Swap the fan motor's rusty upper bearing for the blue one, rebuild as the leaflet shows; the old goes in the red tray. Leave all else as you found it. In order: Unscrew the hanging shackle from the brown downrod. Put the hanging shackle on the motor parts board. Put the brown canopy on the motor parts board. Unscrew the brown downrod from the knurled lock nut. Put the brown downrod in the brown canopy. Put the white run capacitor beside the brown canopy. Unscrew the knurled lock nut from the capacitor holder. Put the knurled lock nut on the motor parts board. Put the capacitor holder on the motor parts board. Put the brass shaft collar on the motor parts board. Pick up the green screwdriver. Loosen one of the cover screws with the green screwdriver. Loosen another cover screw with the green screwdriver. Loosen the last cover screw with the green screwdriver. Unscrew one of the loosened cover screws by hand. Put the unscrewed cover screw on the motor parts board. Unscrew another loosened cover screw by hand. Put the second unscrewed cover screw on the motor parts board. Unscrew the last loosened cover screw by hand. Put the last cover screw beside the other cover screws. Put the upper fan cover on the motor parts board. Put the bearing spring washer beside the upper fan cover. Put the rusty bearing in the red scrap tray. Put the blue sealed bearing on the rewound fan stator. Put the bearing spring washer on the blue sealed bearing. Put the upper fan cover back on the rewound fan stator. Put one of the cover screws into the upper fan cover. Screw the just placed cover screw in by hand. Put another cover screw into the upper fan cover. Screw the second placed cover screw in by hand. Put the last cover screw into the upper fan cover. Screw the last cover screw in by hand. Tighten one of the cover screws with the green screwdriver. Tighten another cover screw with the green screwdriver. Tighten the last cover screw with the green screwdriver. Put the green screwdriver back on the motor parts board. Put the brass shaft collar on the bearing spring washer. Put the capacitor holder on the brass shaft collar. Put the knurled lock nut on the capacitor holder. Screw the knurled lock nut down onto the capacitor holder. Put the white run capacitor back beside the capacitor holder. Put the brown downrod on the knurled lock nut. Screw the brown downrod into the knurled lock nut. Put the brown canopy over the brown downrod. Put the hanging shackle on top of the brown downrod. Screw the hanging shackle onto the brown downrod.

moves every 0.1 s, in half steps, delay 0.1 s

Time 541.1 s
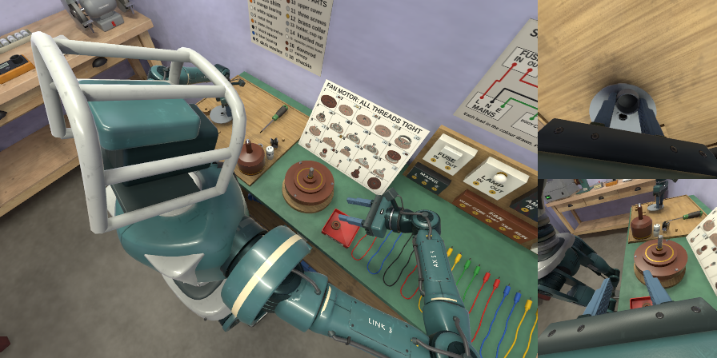C559 R556678336426550545552500585055e573630242 L449719486501600500517500401037e412631429

hold
hold
L510488490500504500500
L519472476500508500500
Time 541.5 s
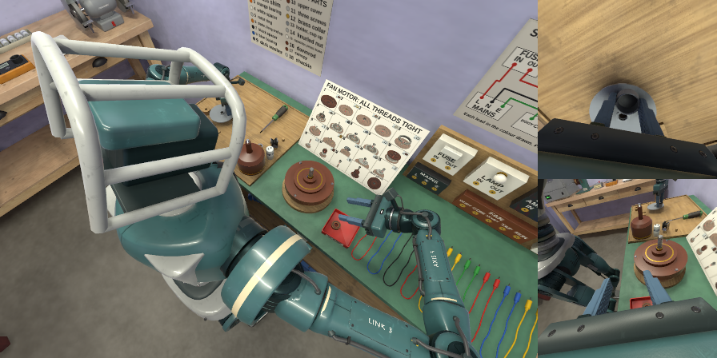C559 R556678336426550545552500585055e573630242 L450718485501600500516500401037e411630429

L531448461500512500500e478454501
L542432446498516501500
L550424440498518501500
L551424439498520501500
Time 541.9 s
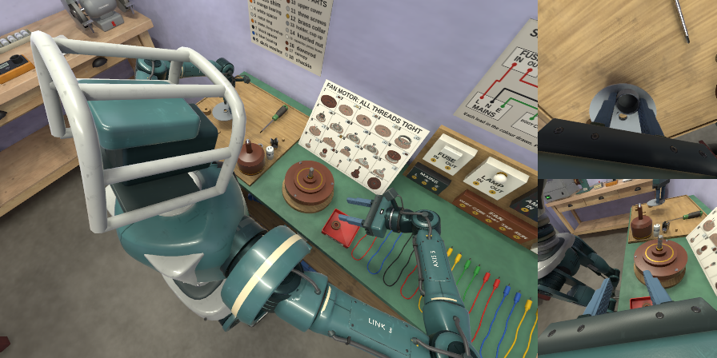C559 R556678336426550545552500585055e573630242 L459704475500600500505500400037e406621429

L551424439500520500500
L550424437500520500500
L550424440498518501500
L551424439497518499500
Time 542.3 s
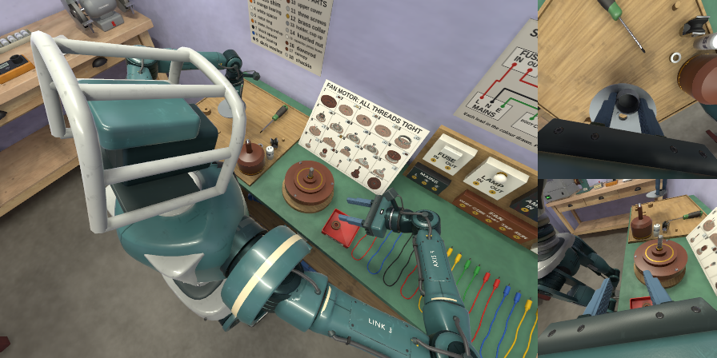C559 R556678336426550545552500585055e573630242 L469688461500600500490500401037e405613428

L554432435497520499500e519462497
L557446432500520500500e529466498
L563468426500520500500
L568488419500520500500
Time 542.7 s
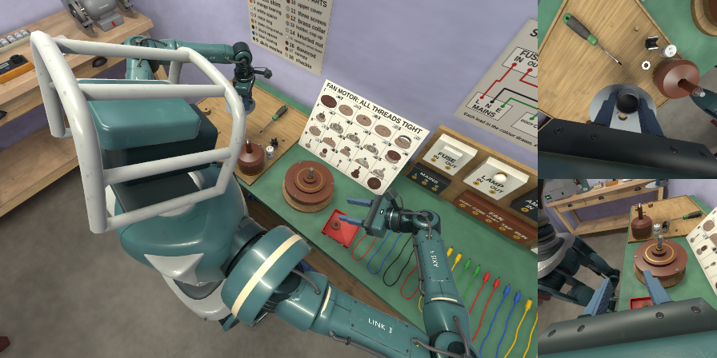C559 R556677335426550545552500585055e573630242 L482676447500600500475500403037e410607428

L570498415498520501500
L569500416498518501500
L570500415499518498500e567484494
L570500415499520498500e572488491
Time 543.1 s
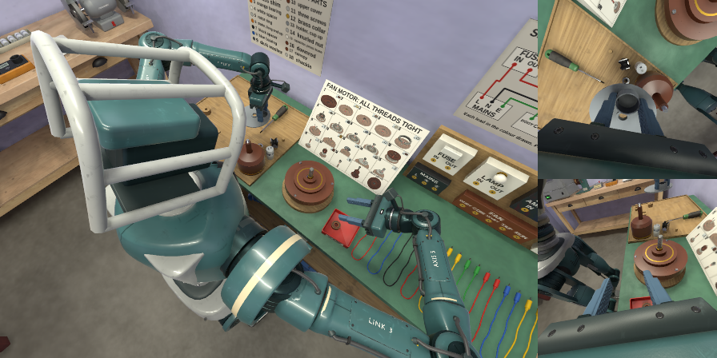C559 R556678336426550545552500585055e573630242 L497676428500600500462500408037e424604427

L570498415500520500500e575492487
L570500415500520500500e577494484
L570502415500520500500
L569506416499518498500
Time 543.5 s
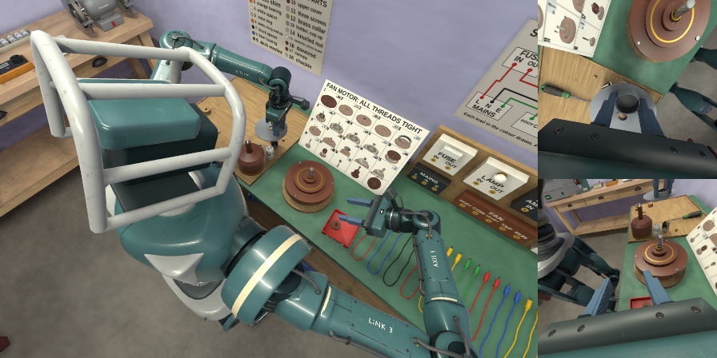C559 R556677336426550545552500585055e573630242 L514676408500600500447500415037e441603424

L570512415499518498500
L570516415500520500500
L569518416500520500500
L569518416499520498500e580512451
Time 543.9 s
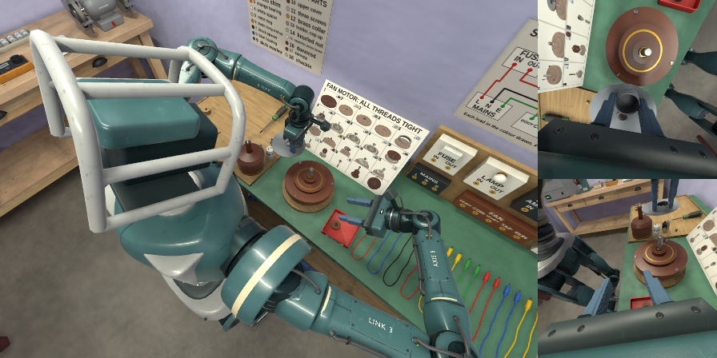C559 R556678336426550545552500585055e573630242 L527679392499600500437499423037e459606416

L568518419499520498500
L563516423502518499500
L550512440502514499500
L534508457500510500500
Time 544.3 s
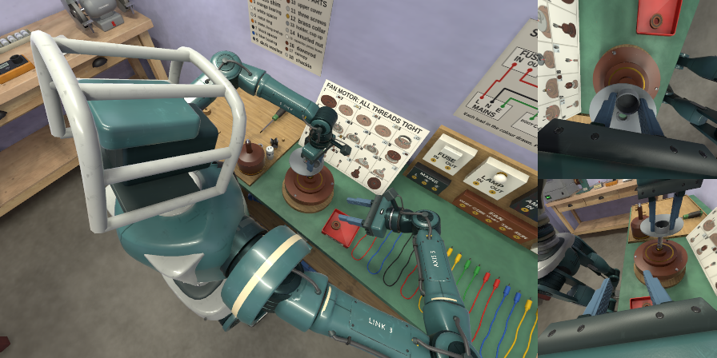C559 R556678335426550545552500585055e573630242 L541683376499600500427500432037e474609405

L517504480499504498500
hold
hold
hold
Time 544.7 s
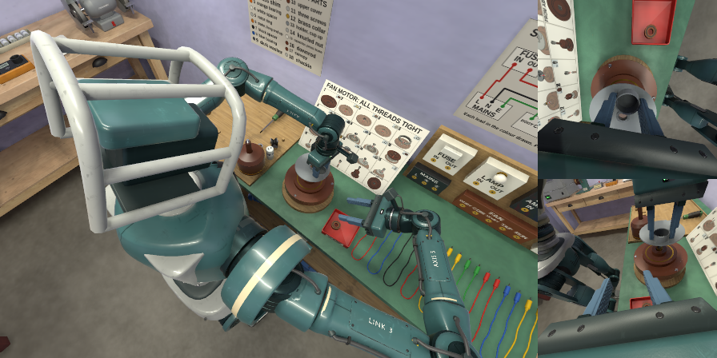C559 R556678336426550545552500585055e573630242 L543683373500600500426500433037e476610403

hold
L501502502
L499504503
L498508501
L498510501
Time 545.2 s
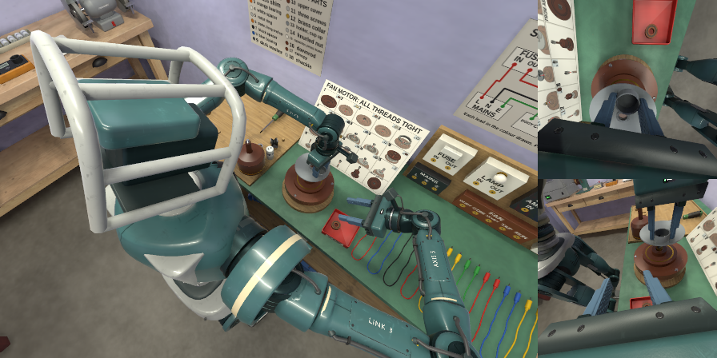C559 R556678336426550545552500585055e573630242 L543684373500600500426500433037e476611403

L499512503
L499516503
L498528501
L500538500
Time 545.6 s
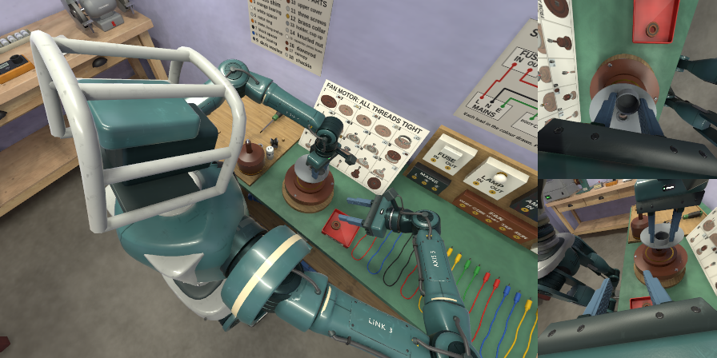C559 R556678336426550545552500585055e573630242 L542688374500600500426500433037e476613403

L500548500
L500550500
L500536500
L500518500
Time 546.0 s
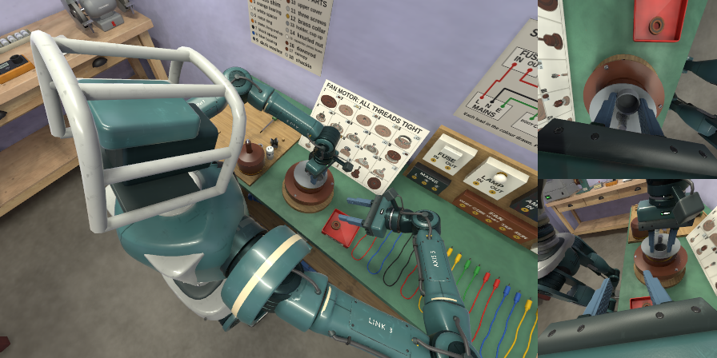C559 R556678336426550545552500585055e573630242 L543698374500600500426500433037e477618402

L500506500
hold
hold
L499502498500500500517
hold
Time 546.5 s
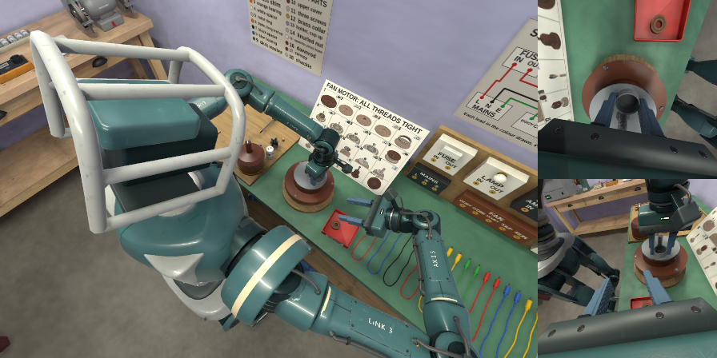C559 R556678335426550545552500585055e573630242 L543698374500600500426500433039e478619402

hold
hold
L500490500
L500474500
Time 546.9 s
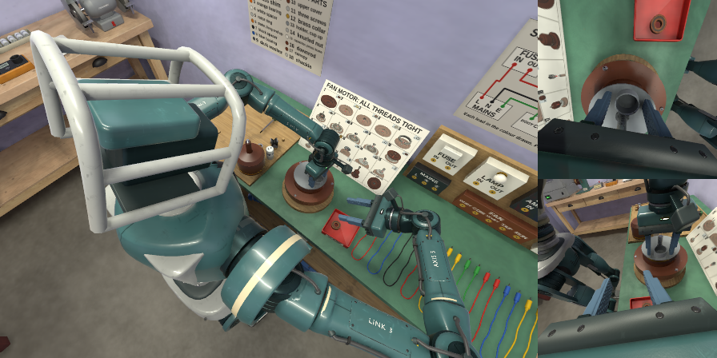C559 R556678336426550545552500585055e573630242 L542698374500600500426500433054e478618402

L501456502
L501442502
L491454509500494500481
L478478523500482500500
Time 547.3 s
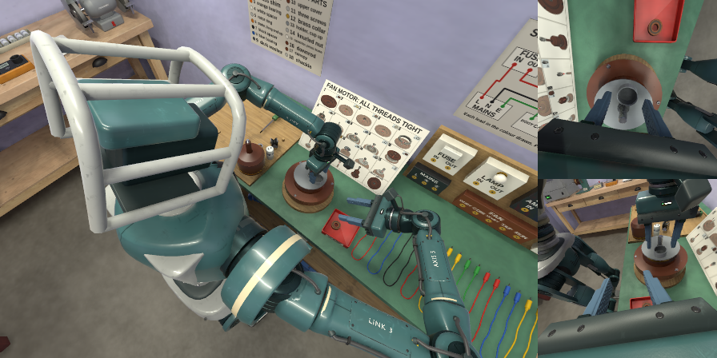C559 R556678336426550545552500585055e573630242 L543689374501600500426501433053e476613404

L460500544498466501500
L443510564498450501500e446482547
L434512576500442500500
L429512580501438502500
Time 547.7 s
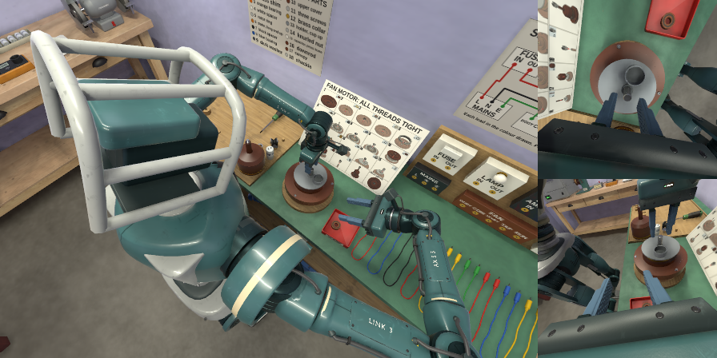C559 R556678336426550545552500585055e573630242 L531689387501600500453500412035e465609413

L427514580501438502500
L429514579500438500500
L429514580500438500500
L429514579498438501500
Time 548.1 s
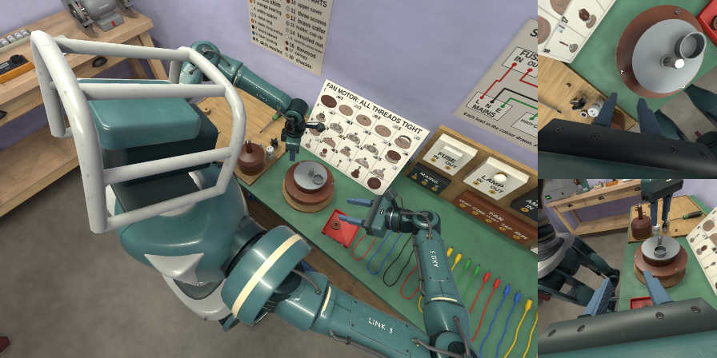C559 R556678335426550545552500585055e573630242 L517691402501600500493500400035e448608422

L430512578498438501500
L430512578501438502500e429494520
L430512578501440502500e433496515
L430512578501438502500e428504513
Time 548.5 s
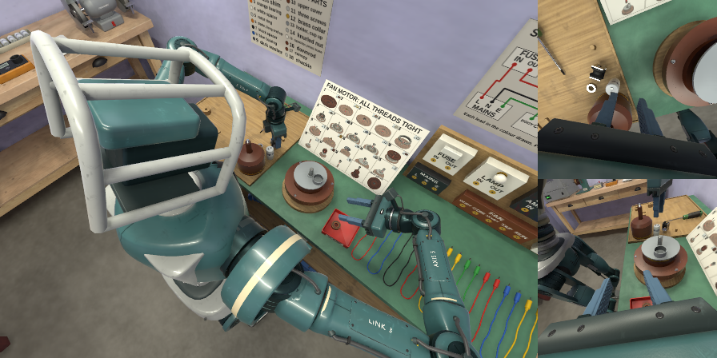C559 R556678336426550545552500585055e573630242 L502694419501600500538500408035e432608427

L435520573500438500500e432526513
L443532564500438500500e442532510
L459554547501438502500e470536507
L479580525501440502500e494554506
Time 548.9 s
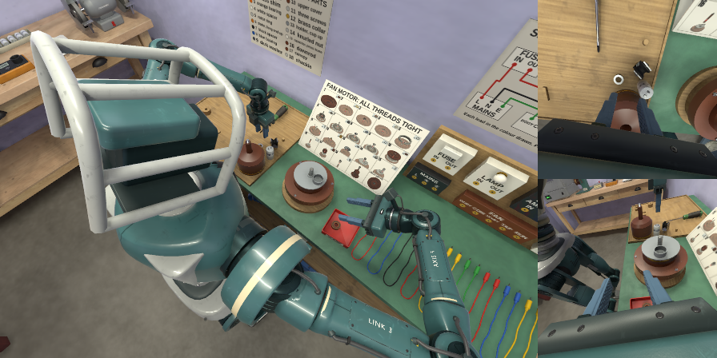C559 R556677336426550545552500585055e573630242 L488702435500600500580500440035e421614429

L494582506500450500500
L500566500500462500500
L502536499502478499500
L500514500502490499500
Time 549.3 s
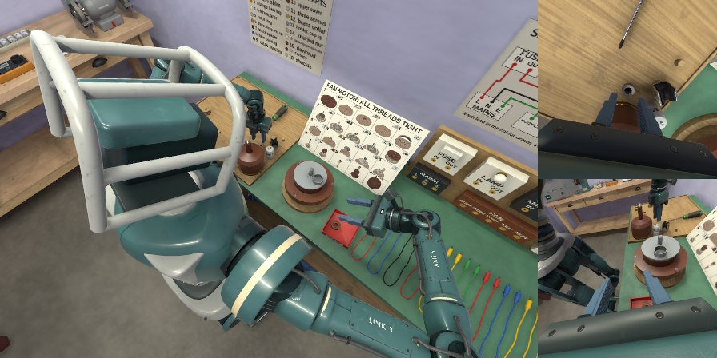C559 R556678336426550545552500585055e573630242 L487716435500600500594500465035e423622430

L500502500500498500500
hold
hold
hold
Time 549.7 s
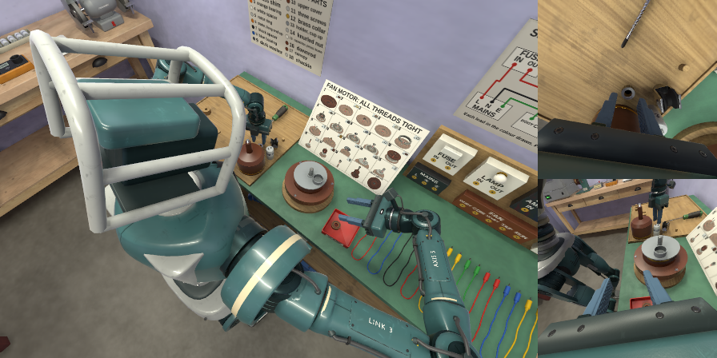C559 R556678336426550545552500585055e573630242 L487716435500600500594500466035e423622430

L502510499
L501520497
L499536498
L500546500
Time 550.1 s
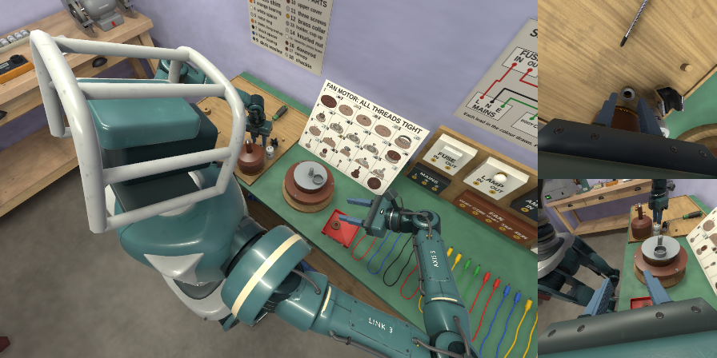C559 R556678336426550545552500585055e573630242 L487721435500600500594500466035e424625429

L500540500
L500522500
L500508500
hold
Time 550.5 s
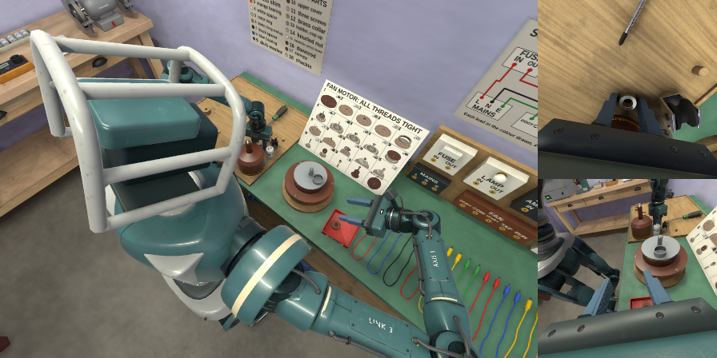C559 R556678336426550545552500585055e573630242 L487726435500600500594500466035e426628429

hold
L500500500500500500484
hold
hold
hold
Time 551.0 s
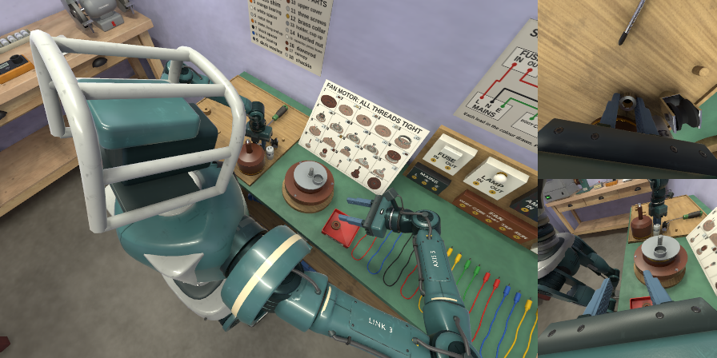C559 R556678336426550545552500585055e573630242 L487726435500600500594500466025e426628429

hold
L500496500
L500490500500500500490
L500480500
L500474500
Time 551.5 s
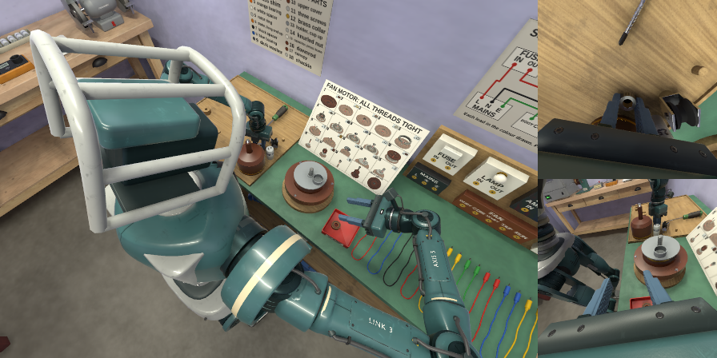C559 R556678336426550545552500585055e573630242 L487725435500600500594500466025e425627429

L500476500
L500482500
L502488499
hold
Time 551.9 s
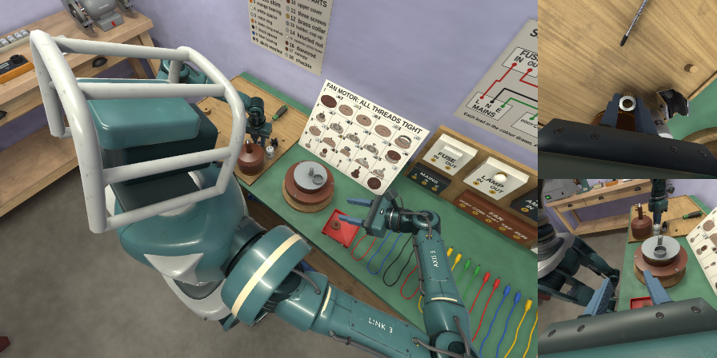C559 R556678336426550545552500585055e573630242 L487720435500600500594500466025e424625430

hold
hold
L500482500500494500500
L500458500500488500500
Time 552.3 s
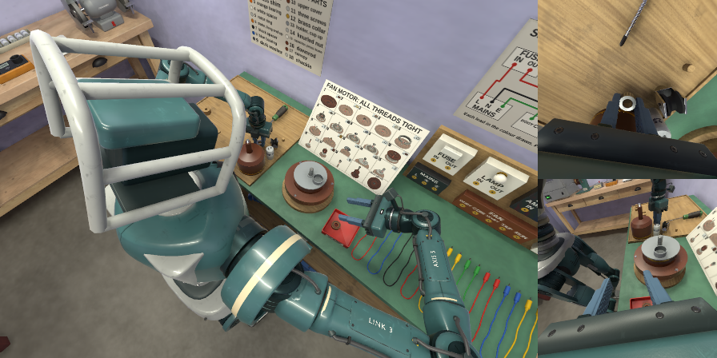C559 R556678336426550545552500585055e573630242 L488717435500600500595500469025e424624430

L501428502500480500500
L500404500500474500500e477448499
L500390500500470500500
L500390500498470501500
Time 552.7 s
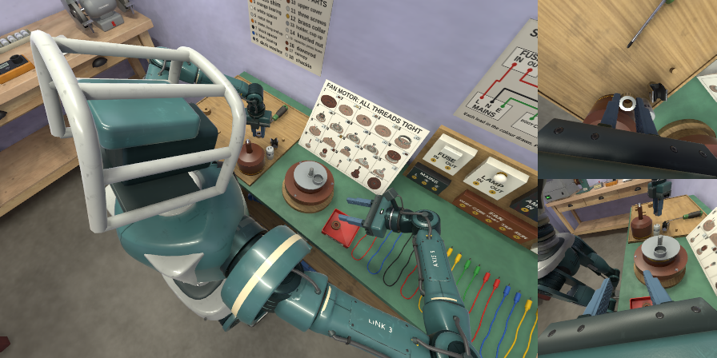C559 R556678335426550545552500585055e573630242 L487696435501600501599499488025e418614429

L503394496498470501500
L509402491501470502500
L527430470501470502500
L549460447498470501500
